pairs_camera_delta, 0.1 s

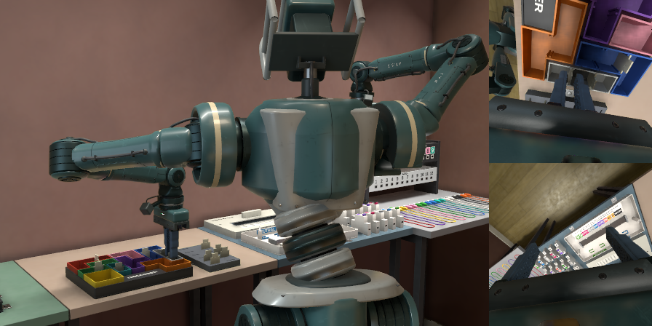R 335 -52 1702, 0 99 15, -97 3 -24, 110. L -194 236 1566, -1 99 15, -60 -12 79, 14. Base. Camera 516, 0 -99 -15

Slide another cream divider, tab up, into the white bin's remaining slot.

R: position x=+0 y=+0 z=+0 | L: position x=+1 y=-11 z=-1 rotation rx=+0.1 ry=+0.0 rz=-0.1 grip=+3 | base forward=+0 left=+0 turn_left=+0.0
